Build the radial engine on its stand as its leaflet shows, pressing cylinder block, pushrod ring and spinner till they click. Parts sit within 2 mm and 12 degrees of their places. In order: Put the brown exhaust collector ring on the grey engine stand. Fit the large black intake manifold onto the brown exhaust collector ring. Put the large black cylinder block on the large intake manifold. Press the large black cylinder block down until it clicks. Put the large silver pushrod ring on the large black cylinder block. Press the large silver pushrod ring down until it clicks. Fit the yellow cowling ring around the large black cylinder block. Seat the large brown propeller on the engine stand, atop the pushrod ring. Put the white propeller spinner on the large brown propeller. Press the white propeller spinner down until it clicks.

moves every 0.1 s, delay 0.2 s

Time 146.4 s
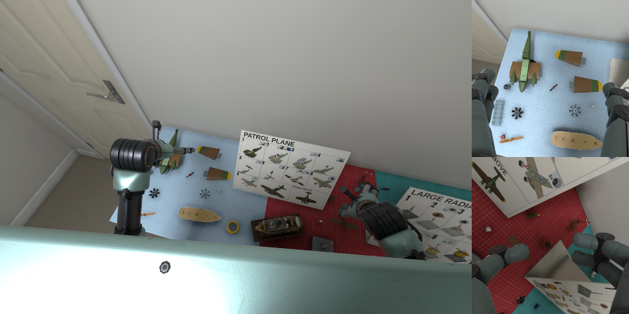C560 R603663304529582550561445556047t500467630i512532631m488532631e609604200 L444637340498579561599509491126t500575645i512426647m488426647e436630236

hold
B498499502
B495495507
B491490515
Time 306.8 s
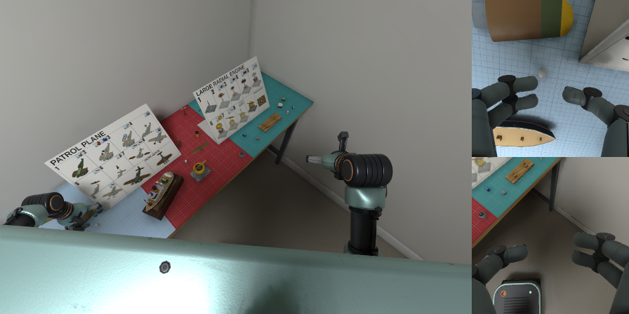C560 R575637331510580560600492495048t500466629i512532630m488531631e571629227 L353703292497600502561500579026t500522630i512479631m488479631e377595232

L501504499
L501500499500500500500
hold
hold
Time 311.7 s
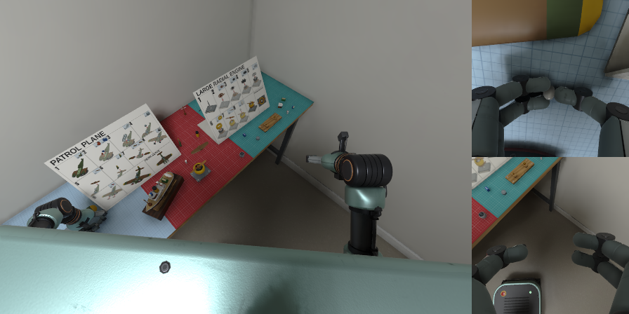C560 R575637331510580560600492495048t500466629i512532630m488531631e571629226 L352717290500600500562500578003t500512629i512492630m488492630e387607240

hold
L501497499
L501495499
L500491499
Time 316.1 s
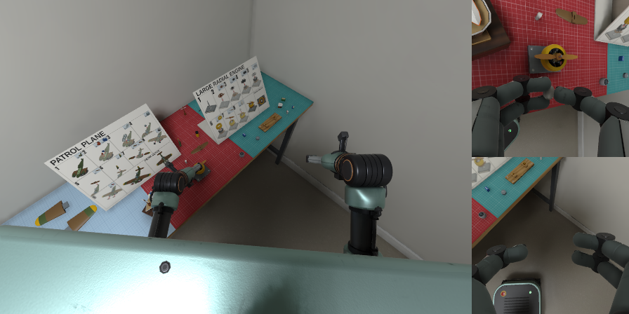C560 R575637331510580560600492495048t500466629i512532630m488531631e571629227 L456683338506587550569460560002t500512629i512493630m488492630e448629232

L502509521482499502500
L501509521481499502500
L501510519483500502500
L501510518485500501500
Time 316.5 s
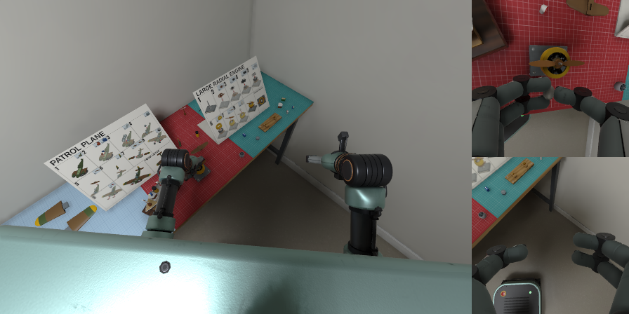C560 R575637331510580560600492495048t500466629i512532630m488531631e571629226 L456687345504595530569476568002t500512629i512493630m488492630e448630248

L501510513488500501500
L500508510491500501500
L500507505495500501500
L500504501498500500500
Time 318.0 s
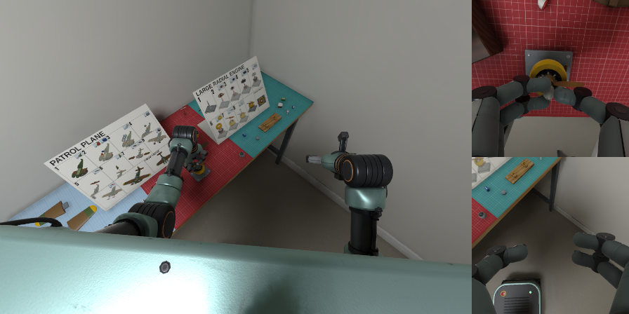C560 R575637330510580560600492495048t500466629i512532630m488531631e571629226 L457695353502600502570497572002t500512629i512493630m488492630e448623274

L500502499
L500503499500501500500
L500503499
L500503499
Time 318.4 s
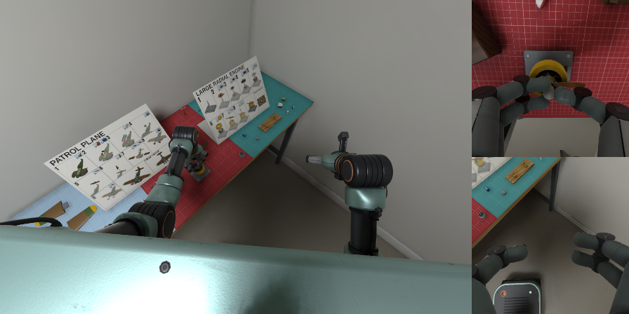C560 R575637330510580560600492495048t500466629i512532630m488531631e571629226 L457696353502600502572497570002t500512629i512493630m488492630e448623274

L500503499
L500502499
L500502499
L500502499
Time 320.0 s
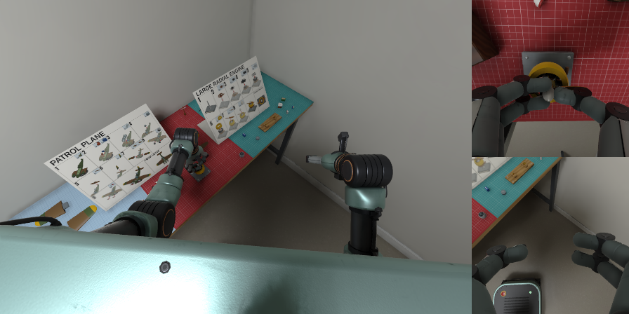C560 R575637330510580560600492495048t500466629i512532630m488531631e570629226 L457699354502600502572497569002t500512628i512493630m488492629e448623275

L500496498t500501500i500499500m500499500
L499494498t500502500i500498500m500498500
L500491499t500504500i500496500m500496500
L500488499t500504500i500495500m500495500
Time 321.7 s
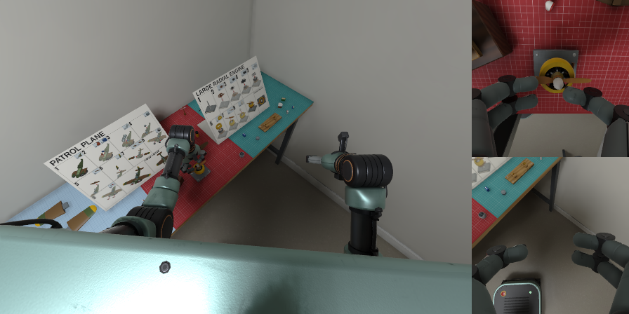C560 R575637330510580560600492495048t500466629i512532630m488531631e570629226 L454692350500600501572499569026t500522630i512479630m488479631e447625271

L499504498
L500504499
L500504498
L500505497
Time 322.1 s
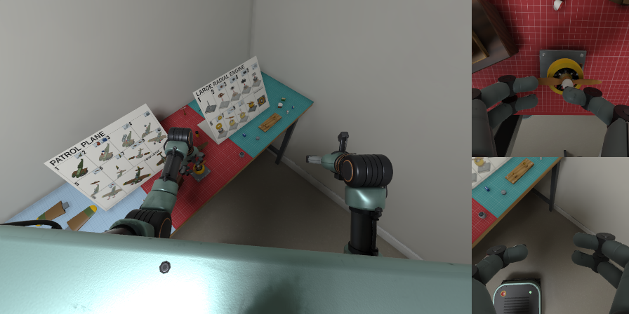C560 R575637330510580560600492495048t500466629i512532630m488531631e571629226 L453694349500600501572500569026t500522629i512479630m488479631e446625270

L499507497
L499508497
L498509496t500502503
L498510495t500503504
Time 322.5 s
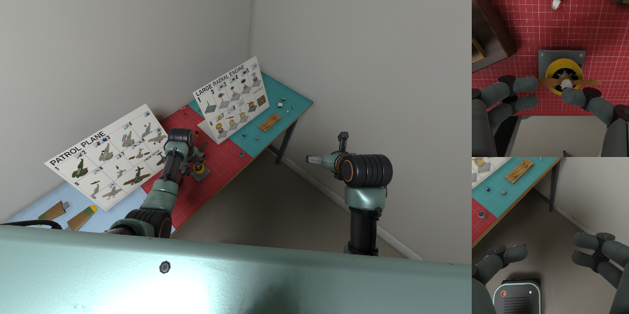C560 R575637330510580560600492495048t500466629i512532630m488531631e570629226 L453695350501600501572499569025t500521627i512479630m488479631e446625270

L498511495
L498512494t500504505
L497512494t500505506
L497512494t500506507
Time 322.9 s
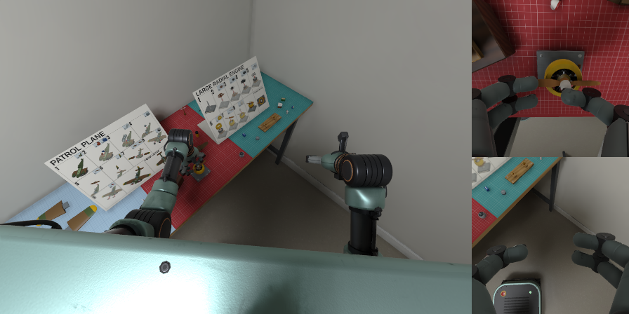C560 R574637331509580560600492495048t500466629i512532630m488531631e570629227 L453695350501600502572498569024t500520626i512479630m488479631e446625271

Lt500506508
Lt500507509
L497510494t500509509i500498500m500498500
L498502496499500501500t500510510
L500493498501501501500t500511510m500499500
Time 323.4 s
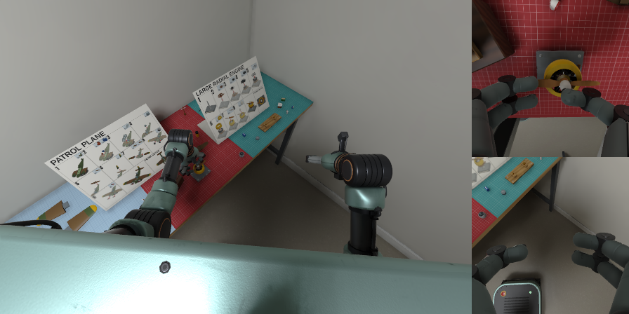C559 R574637331509580560600492495048t500466629i512532630m488531631e570629227 L453695351501600503572497569024t500520626i512479630m488479631e446625271

L500486498502503501500
L500479498504506501500t500511504i500496500m500496500
L498472494506509501500t500509499i500488504m500488504
L496467492509512502500t500507502i500486510m500486510
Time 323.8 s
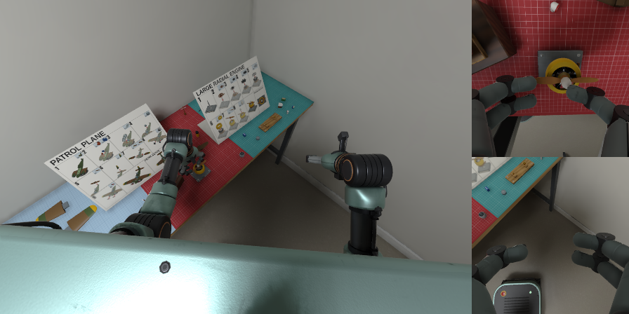C560 R575637330510580560600492495048t500466629i512532630m488531631e571629226 L453692349501600505573496568035t500529635i512477630m488477631e447626267

L494465490510515503500t500508506
L494464491511516503500t500505506i500492508m500492508
L494465492511516504500m500495503
L494466492511515505500m500497502
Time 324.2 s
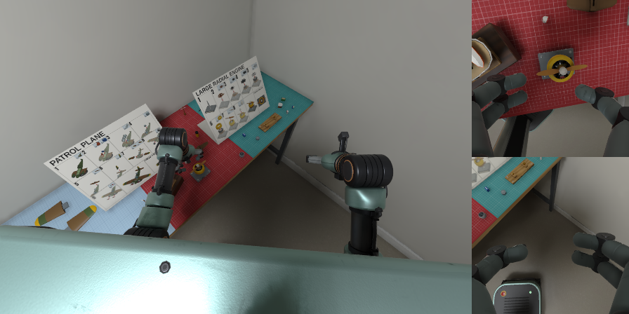C560 R575637330510580560600492495048t500466629i512532630m488531631e570629226 L451679347500599517584491553058t500539638i512463639m488464639e446629258

L495466492511515506500
L494464491512516506500
L494465491512515506500
L494465490512515507500
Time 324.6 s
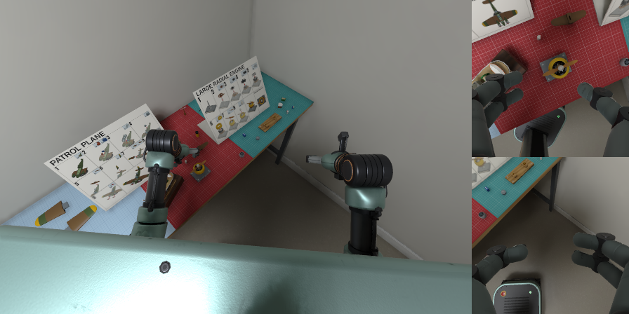C560 R575637330510580560600492495048t500466629i512532630m488531631e571629226 L449662344499594535596491528066t500542642i512459643m488459643e444630246

L494466491511514508500
L494467492510513508500
L495471493509511508500
L496477494508509507500
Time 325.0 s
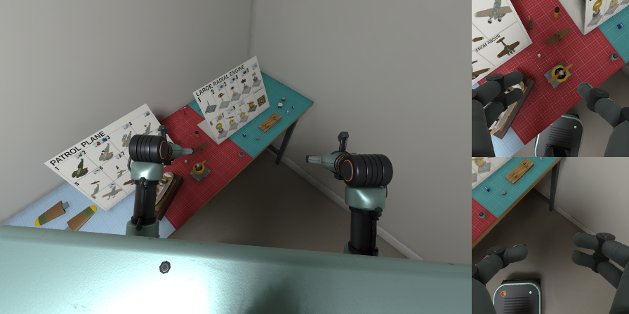C560 R575637330510580560600492495048t500466629i512532630m488531631e571629226 L447649341498587549600497508065t500542642i512459643m488459643e442630240

L497483495506507505500
L498488496504505503500
L499494498
hold
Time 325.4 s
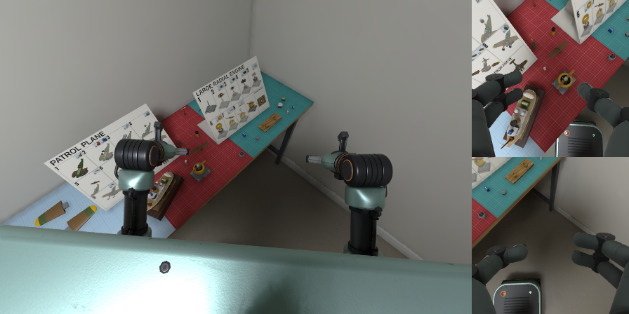C560 R575637331510580560600492495048t500466629i512532630m488531631e570629226 L445638339498581559600507494065t500542642i512459643m488459643e440630235

hold
hold
hold
hold
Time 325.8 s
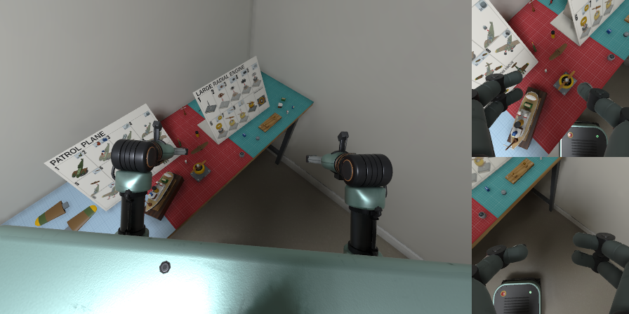C560 R575637331510580560600492495048t500466629i512532630m488531631e571629226 L445637339498580560599509492065t500542642i512459643m488459643e439630235

hold
hold
hold
hold
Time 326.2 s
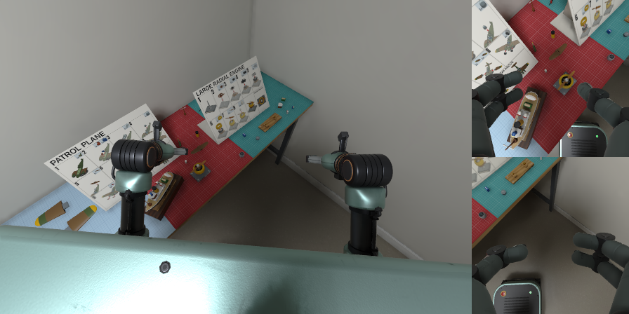C560 R575637331510580560600492495048t500466629i512532630m488531631e571629226 L445637339498580560599509492065t500542642i512459643m488459643e439630235

hold
hold
hold
hold
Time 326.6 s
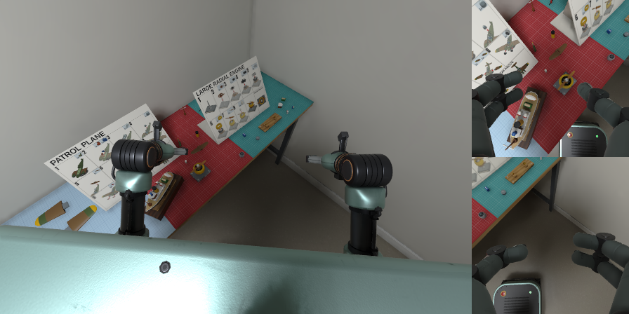C560 R575637331510580560600492495048t500466629i512532630m488531631e571629226 L445637339498580560599509492065t500542642i512459643m488459643e439630235

done
